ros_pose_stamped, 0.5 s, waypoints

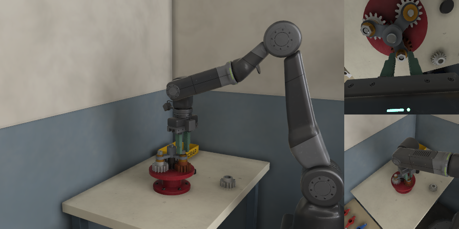R 521 -60 955, 0 0 -100, -39 -92 0, 26. Base. Camera 103 1085 1347, 36 -91 -21, -93 -37 -1
pose: {position: {x: 0.5207, y: -0.0598, z: 0.9553}, orientation: {x: 0.980, y: -0.199, z: 0.000, w: 0.001}}
gripper: {position: 0.0260}
base: {forward: 0.0000, left: 0.0000, turn_left: 0.000}

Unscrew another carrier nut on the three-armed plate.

pose: {position: {x: 0.5204, y: -0.0593, z: 0.9548}, orientation: {x: 0.854, y: -0.520, z: -0.001, w: 0.001}}
